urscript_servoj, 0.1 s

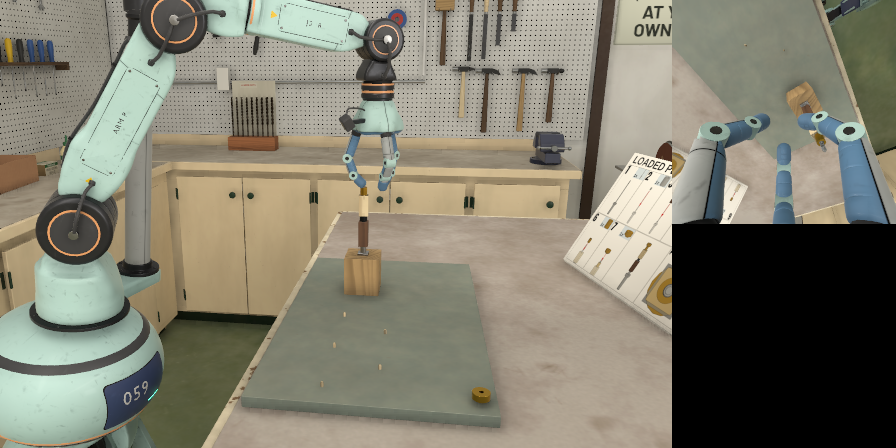R joints -37 17 78 -5 79 -95, 413 299 1180, 0 0 -100, -67 74 0, 37, tips 0 -27 146, 23 13 146, -23 13 146. Torso joints 286. Base. Camera 753 -739 1397, -36 89 -27, 93 38 0
servoj([-0.6485, 0.3017, 1.3658, -0.0796, 1.3745, -1.6502])
rq_move(188)
set_thumb([0.000, -0.027, 0.146])
set_index([0.023, 0.013, 0.146])
set_middle([-0.023, 0.013, 0.146])
set_torso([0.286])
set_base([0.000, 0.000, 0.0000])

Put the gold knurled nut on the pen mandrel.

servoj([-0.5509, 0.3271, 1.3750, -0.0751, 1.3322, -1.7452])
rq_move(187)
set_index([0.024, 0.013, 0.146])
set_middle([-0.024, 0.014, 0.146])
